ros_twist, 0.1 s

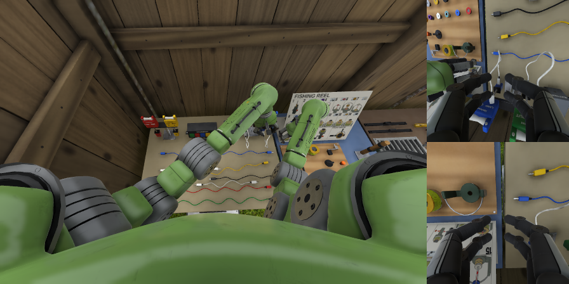R 456 -427 102, 0 0 -100, 0 100 0, 22, tips 18 -19 146, 18 19 147, -18 19 146, -18 -19 146. L 458 -276 202, 1 -34 -94, 1 94 -34, 22, tips 18 19 147, 18 -19 146, -18 -19 147, -18 19 147. Base. Camera 97 -5 816, 44 -2 -90, -4 -100 0

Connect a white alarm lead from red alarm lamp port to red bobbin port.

right_twist: {linear: {x: 0.010, y: -0.001, z: -0.005}, angular: {x: 0.00, y: 0.00, z: 0.00}}
right_gripper: {position: 0.022}
right_thumb: {thumb_x: 0.000, thumb_y: 0.000, thumb_z: 0.000}
right_index: {index_x: 0.000, index_y: 0.000, index_z: 0.000}
right_middle: {middle_x: 0.000, middle_y: 0.000, middle_z: 0.000}
right_ring: {ring_x: 0.000, ring_y: 0.000, ring_z: 0.000}
left_twist: {linear: {x: 0.010, y: -0.003, z: -0.005}, angular: {x: 0.00, y: 0.00, z: 0.00}}
left_gripper: {position: 0.022}
left_thumb: {thumb_x: 0.000, thumb_y: 0.000, thumb_z: 0.000}
left_index: {index_x: 0.000, index_y: 0.000, index_z: 0.000}
left_middle: {middle_x: 0.000, middle_y: 0.000, middle_z: 0.000}
left_ring: {ring_x: 0.000, ring_y: 0.000, ring_z: 0.000}
cmd_vel: {linear: {x: -0.046, y: 0.000}, angular: {z: 0.00}}
